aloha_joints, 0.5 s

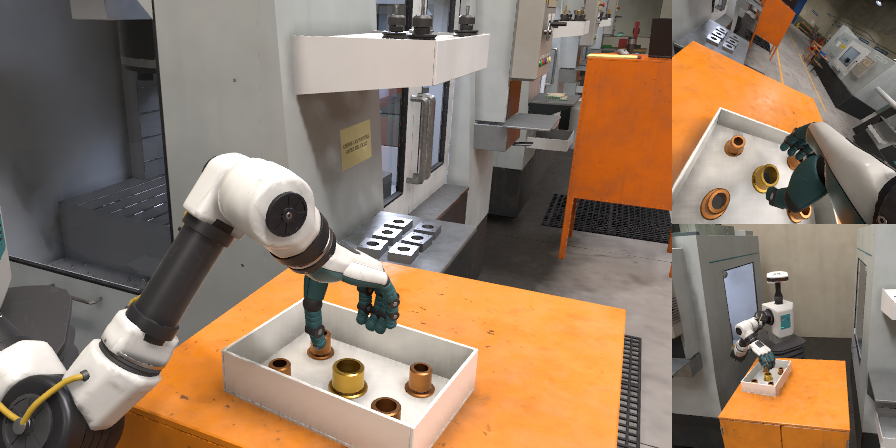R joints 48 50 100 67 -103 -2, 509 -416 90, 5 7 -100, 94 34 7, 56, tips 15 12 124, 21 83 125, 4 83 125, -12 83 122, -28 85 109. Torso joints 380. Camera 288 -1018 452, 31 89 -34, 95 -33 1
[0.845, 0.872, 1.752, 1.167, -1.791, -0.035, 0.58, 0.015, 0.012, 0.124, 0.021, 0.083, 0.125, 0.004, 0.083, 0.125, -0.012, 0.083, 0.122, -0.028, 0.085, 0.109, 0.380]

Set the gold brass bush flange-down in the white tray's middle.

[1.006, 0.869, 1.723, 1.192, -1.933, -0.013, 0.71, 0.015, 0.006, 0.124, 0.021, 0.088, 0.125, 0.004, 0.089, 0.125, -0.012, 0.089, 0.122, -0.028, 0.091, 0.109, 0.380]
